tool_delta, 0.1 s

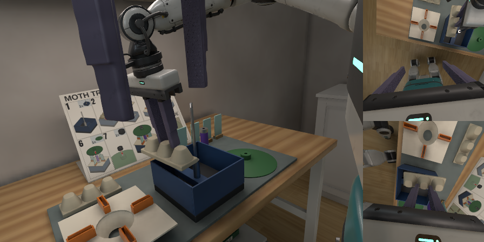R -51 198 483, 12 98 13, -70 -1 71, 32. L -19 35 228, 0 100 0, 52 0 85, 128. Camera 364, -3 30 95, 100 10 0

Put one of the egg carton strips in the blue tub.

R494477508502500511498 L500500500
